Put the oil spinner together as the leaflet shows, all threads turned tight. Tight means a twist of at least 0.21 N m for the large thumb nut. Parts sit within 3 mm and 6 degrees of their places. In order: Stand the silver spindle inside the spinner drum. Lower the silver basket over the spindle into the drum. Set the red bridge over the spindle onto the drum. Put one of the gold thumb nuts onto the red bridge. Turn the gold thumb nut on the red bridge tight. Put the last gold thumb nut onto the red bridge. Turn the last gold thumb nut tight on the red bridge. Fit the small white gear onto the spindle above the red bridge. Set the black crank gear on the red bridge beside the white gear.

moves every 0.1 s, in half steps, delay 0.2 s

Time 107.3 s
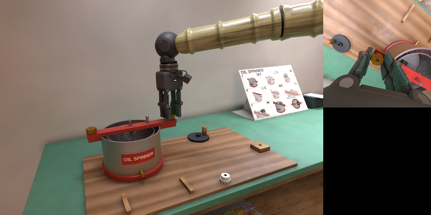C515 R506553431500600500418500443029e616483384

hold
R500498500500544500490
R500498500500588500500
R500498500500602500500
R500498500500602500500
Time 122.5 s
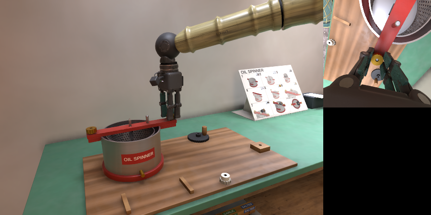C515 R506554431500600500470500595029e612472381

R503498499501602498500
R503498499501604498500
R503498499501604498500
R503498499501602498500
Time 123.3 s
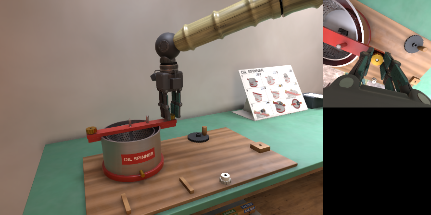C515 R506554431500600500595500530029e607461376

R503498499501604498500e473462481
R503498499501592498500
R502498501501578498500
R502498501501562498500
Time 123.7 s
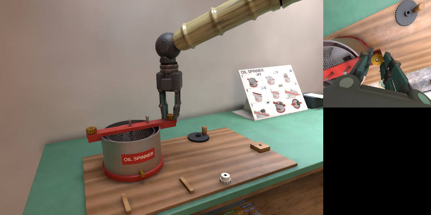C515 R506554431500600500585501447029e603454373

R502498501501550498500
R502498501500538500500
R502498501500530500500
R502498501501528498500
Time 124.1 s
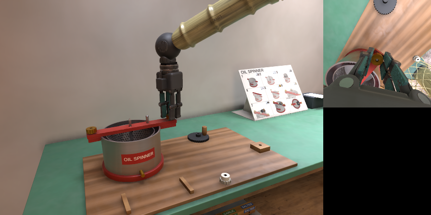C515 R506554431500600500560500420029e600451371

R502498501501524498500
R502498501500522500500
R502498501500520500500
hold
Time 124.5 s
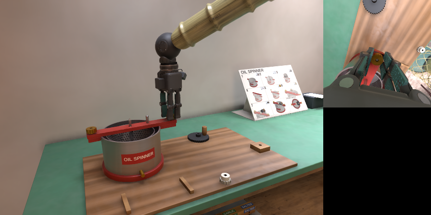C515 R506554431500600500544500410029e599449370

R502498501501504498500
hold
hold
R500500500500500500500
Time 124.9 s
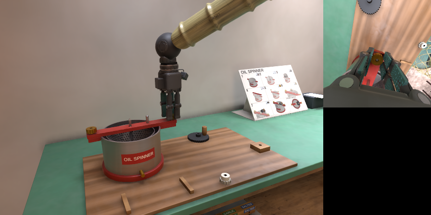C515 R506554431500600500538500407029e598449370

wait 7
R500500500500500500513
hold
hold
hold
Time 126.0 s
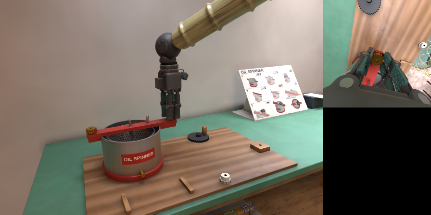C515 R506554431500600500537500407040e598449370

R499494497
R499484497
R500476500501502498500
R500482500
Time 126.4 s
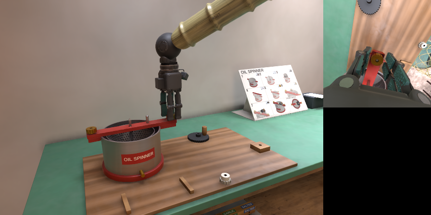C515 R506553431500600500537500407042e598448369

R501494498500500500500
hold
R500500500
R501498498500498500500
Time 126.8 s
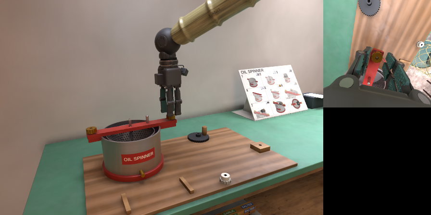C515 R506550431500600500537500407042e599447369

R506492490501490498500
R516486481502482494503
R525480469503474493500
R533476461505466493500
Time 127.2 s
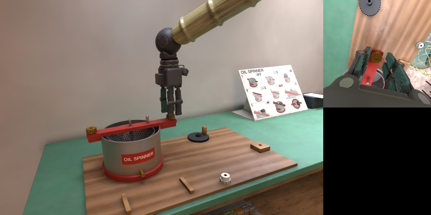C515 R507550429501600501542500409042e600446368

R536486459506462491500
R539502457506458491504
R542522450506452490500
R548536444508448490500
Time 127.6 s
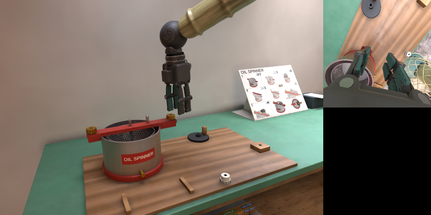C515 R515546421506600506564501423048e609440365

R549542442510448491500
R551548443511448494503
R548552444511446494500
R549554442511446494500
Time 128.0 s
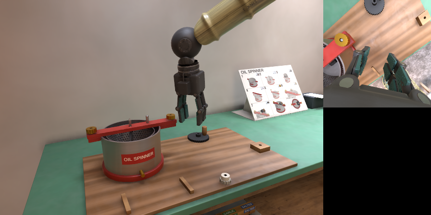C515 R526556408508598518591501458052e619437362

R548552444512446496500
R548552444513448499500
R542546450511454500500
R534538460508462501500
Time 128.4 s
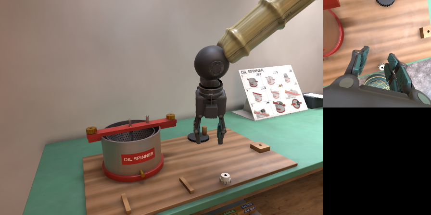C515 R536567397502596529600500494052e628437360

R522530472506474500500
R513522484503486499500
R505514493500494500500
R501510498
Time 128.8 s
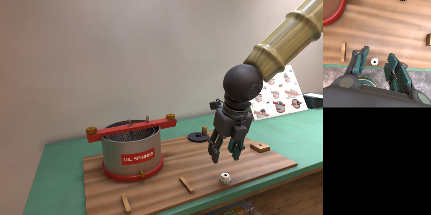C515 R542575389493594534598500519052e633438361

hold
hold
hold
hold
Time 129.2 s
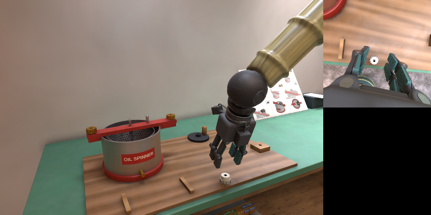C515 R543576389493594534598500521052e634439361

hold
R500512500500500500495
R498524499500500500488
R496536499
R496540499
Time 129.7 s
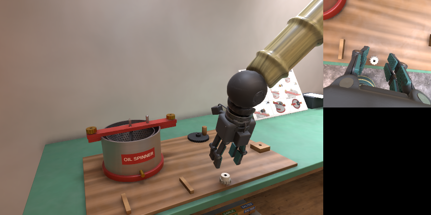C515 R543578389493594534598500521047e632441362

R499534497
R500524500
R500514500
R499508497
